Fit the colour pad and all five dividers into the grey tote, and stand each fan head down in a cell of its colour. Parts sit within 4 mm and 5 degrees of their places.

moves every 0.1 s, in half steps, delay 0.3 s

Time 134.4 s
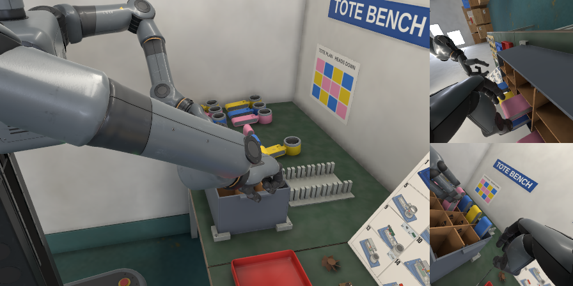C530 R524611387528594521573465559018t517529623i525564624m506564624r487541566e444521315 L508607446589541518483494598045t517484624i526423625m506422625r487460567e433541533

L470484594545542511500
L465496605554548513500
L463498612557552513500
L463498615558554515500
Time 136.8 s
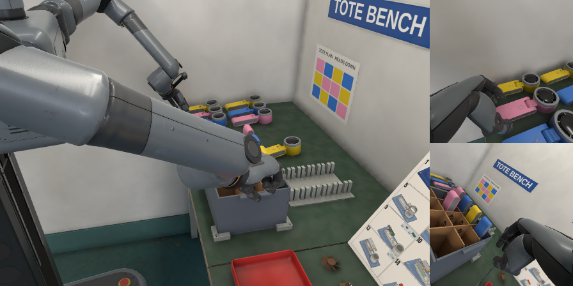C530 R524611387528594521573465559018t517529623i525564624m506564624r487541566e444521315 L467642564550586509524496403045t517484624i526423625m506422625r487460567e400531550

hold
L499500501
hold
hold
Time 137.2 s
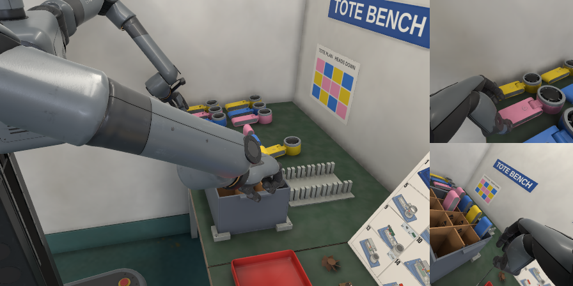C530 R524611387528594521573465559018t517529623i525564624m506564624r487541566e444521315 L466644566550586511522500402045t517484624i526423625m506422625r487460567e401532550

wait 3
L507510493
L513522487
L510532490
L504532496
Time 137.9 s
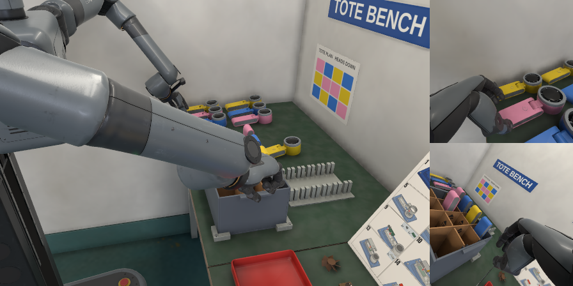C530 R524611387528594521573465559018t517529623i525564624m506564624r487541566e444521315 L467645566550586511522500402045t517484624i526423625m506422625r487460567e402533550

L501520499
hold
hold
hold
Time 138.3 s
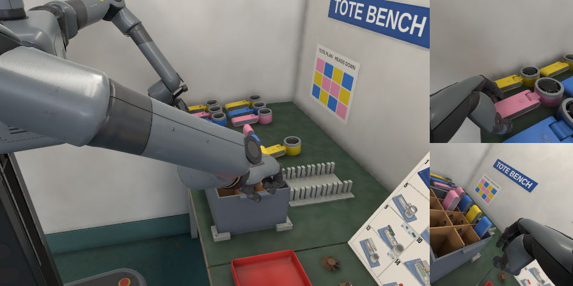C530 R524611387528594521573465559018t517529623i525564624m506564624r487541566e444521315 L468651564550586511522500402045t517484624i526423625m506422625r487460567e406537549

hold
hold
hold
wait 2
Lt500494500i499506500m500505500
